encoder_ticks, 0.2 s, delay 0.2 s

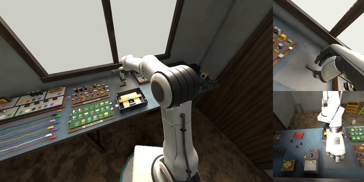R joints -27 22 90 -10 34 -6, 678 333 56, 1 1 -100, 90 43 1, 29, tips 21 41 177, 34 92 179, 9 91 178, -14 57 93, -31 56 84. Torso joints 338. Base. Head 4 45. Camera 22 163 606, 70 5 -71, 8 -100 0
1744,2303,3078,1934,2437,1975,29,21,41,177,34,92,179,9,91,178,-14,57,93,-31,56,84,338,0,0,2048,2097,2566

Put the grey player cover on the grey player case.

1732,2321,3090,1937,2405,1989,26,21,43,177,34,90,179,9,90,178,-14,58,93,-30,56,84,338,0,0,2048,2098,2566
